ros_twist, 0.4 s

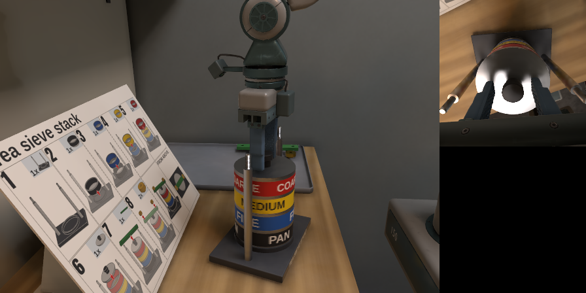R 417 -18 171, 0 0 -100, -32 -95 0, 50. Base. Camera 406 553 397, 14 -93 -34, -99 -14 -3

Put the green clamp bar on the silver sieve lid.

twist: {linear: {x: 0.019, y: -0.026, z: 0.087}, angular: {x: 0.00, y: 0.00, z: 0.07}}
gripper: {position: 0.050}
cmd_vel: {linear: {x: 0.000, y: 0.000}, angular: {z: 0.000}}
